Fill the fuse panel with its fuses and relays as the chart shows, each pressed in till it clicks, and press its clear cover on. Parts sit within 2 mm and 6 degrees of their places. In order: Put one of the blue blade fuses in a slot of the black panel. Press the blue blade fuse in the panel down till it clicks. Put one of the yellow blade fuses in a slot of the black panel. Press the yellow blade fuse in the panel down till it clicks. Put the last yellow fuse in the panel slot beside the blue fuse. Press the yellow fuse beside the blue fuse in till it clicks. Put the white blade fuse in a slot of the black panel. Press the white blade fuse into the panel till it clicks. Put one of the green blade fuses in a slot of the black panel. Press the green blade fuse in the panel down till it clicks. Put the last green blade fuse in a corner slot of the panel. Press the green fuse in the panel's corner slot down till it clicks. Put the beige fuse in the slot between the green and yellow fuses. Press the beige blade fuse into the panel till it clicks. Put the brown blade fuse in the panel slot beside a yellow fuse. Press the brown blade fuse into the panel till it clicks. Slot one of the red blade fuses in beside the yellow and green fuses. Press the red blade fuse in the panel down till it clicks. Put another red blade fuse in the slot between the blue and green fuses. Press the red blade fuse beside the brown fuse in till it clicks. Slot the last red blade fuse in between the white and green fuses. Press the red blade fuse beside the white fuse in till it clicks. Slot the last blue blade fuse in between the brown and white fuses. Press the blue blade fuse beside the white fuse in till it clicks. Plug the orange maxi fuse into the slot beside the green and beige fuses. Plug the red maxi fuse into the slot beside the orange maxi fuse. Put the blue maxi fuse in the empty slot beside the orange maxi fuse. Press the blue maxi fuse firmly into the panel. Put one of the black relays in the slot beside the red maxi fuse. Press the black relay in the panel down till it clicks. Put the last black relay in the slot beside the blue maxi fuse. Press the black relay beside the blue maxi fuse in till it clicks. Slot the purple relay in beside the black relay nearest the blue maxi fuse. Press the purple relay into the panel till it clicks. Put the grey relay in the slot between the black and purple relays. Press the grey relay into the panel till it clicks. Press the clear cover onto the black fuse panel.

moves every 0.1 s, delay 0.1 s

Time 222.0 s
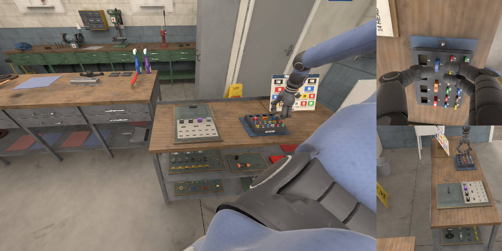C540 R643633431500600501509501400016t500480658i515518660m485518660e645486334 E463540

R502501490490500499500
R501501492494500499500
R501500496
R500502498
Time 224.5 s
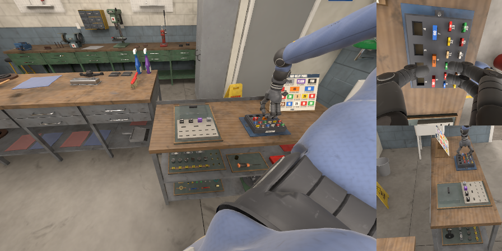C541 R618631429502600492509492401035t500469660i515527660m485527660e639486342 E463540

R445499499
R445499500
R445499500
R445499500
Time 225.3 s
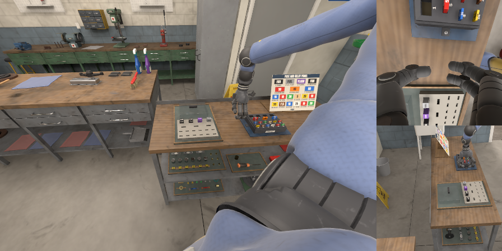C541 R571631429501600494510494401033t500471659i515528660m485527660e627491358 E463540

R445498500501500501500
R445499500
R446499499
R445498499501500501500
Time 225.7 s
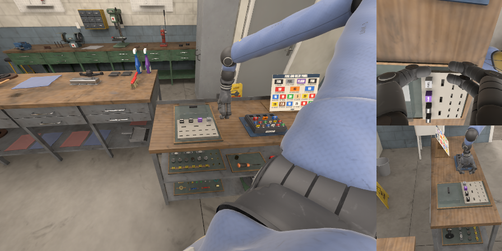C541 R547631429502600494510494401033t500471659i515528660m485527660e614490368 E463540

R445498500
R446498500
R446498500
R446498500
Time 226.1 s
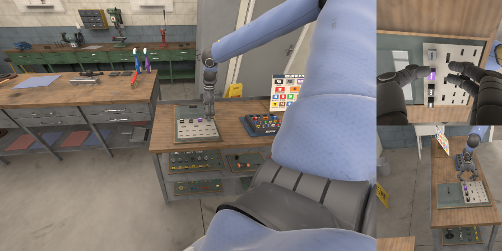C541 R524631428502600495510495401033t500471659i515528660m485527660e596486377 E463540

R445498500501500501500
R446498500
R448499500501500502500
R456506499
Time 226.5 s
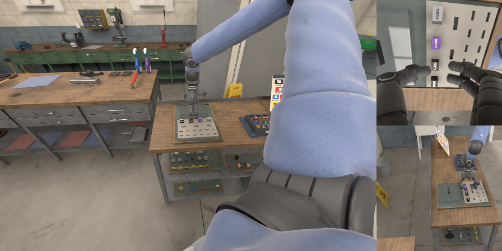C541 R500631429502600496510496401033t500471659i515528660m485527660e576484383 E463540

R466513499501500501500
R480517500
R493515499
R499508499
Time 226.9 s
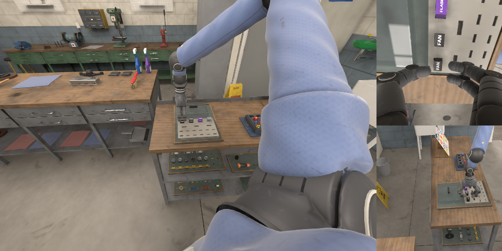C541 R488637429501600496510496401033t500471659i515528660m485527660e567488387 E463540

hold
R500498498
hold
hold
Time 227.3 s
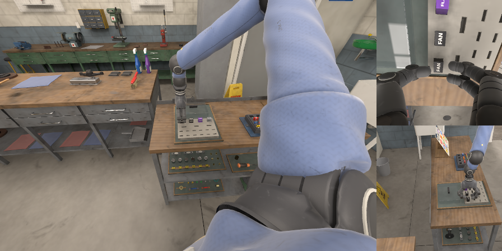C541 R488639428501600497510497401033t500471659i515528660m485527660e567488387 E463540

hold
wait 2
R501498499
hold
hold
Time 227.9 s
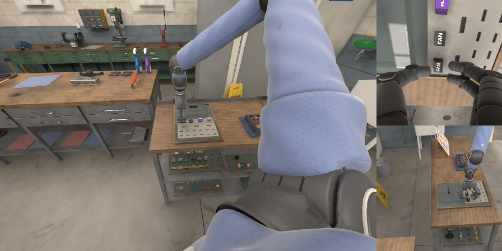C541 R488639429501600497510497401033t500471659i515528660m485527660e567488387 E463540

hold
R500499499
R501500500
R501503500
R500506499
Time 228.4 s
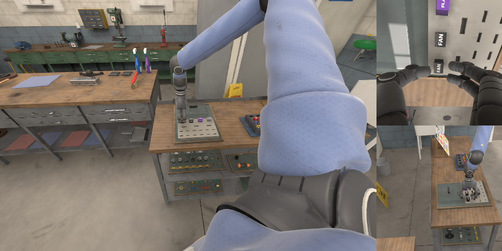C541 R488639429501600497510497401033t500471659i515528660m485527660e567488387 E463540

R500507498
R500505498
R500504498
R500504498
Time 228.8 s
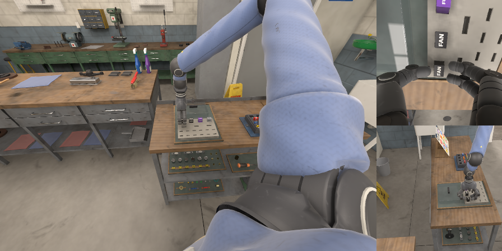C541 R488643429501600497510497401033t500471659i515528660m485527660e566490388 E463540

R500502498
hold
Rt500504500i500496500m500496500
Rt500505500i500495500m500495500
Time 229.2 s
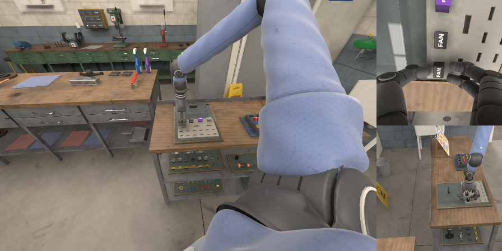C541 R489644429501600497510497401032t500472659i515527660m485527660e566491389 E463540

hold
Rt500503500i500495500m500495500
Rt500502500i500495500m500495500
Rt500503500i500495500m500495500
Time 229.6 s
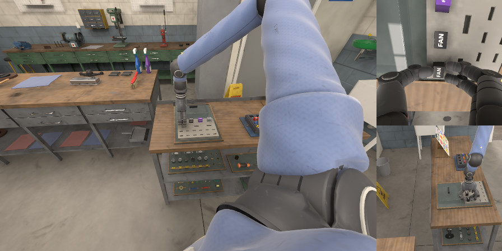C541 R489644429501600497510497401021t500477659i515521660m485521660e566491389 E463540

Rt500503500i500495500m500495500
Rt500499499i500499500m500499500
Rt500502498i500498499m500498499
Rt500506496i500496497m500496497
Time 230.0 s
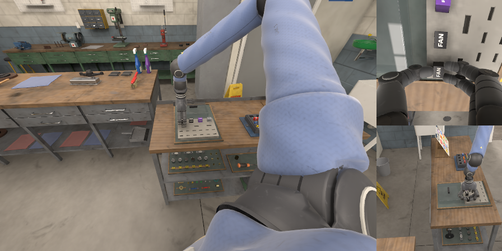C541 R489644429501600497510497401019t500476659i515519660m485519660e566491389 E463540

Rt500509495i500494496m500494496
Rt500508496i500494497m500494497
Rt500509497i500493498m500493498
Rt500508497
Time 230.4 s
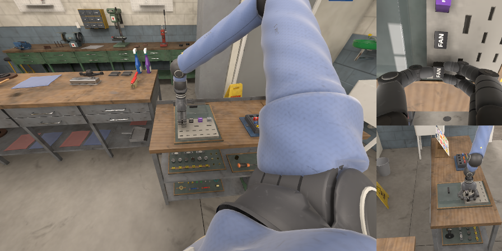C541 R489644429501600497510497401017t500478658i515518659m485518659e566491389 E463540

hold
Ri500493497m500493497
R500492499
R500484499
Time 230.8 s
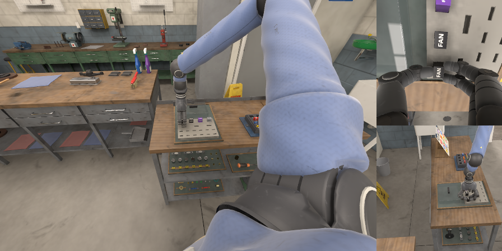C541 R489643429501600497510497401016t500479658i515518660m485518660e566490388 E463540

R499475498
R501469498
R509468499
R519473500
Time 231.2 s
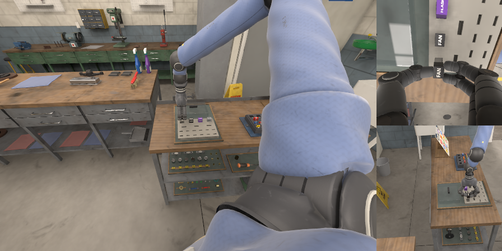C541 R490631429500600497510497401016t500479658i515518660m485518660e571484384 E463540

R533484502
R544493503
R550498503
R553498503e542509490
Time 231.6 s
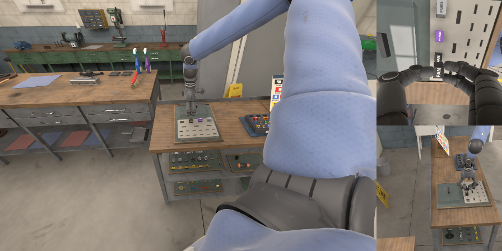C541 R505627430500600497510497401016t500479658i515518660m485518660e581483380 E463540

R555498502
R555498502
R555498503
R555498503
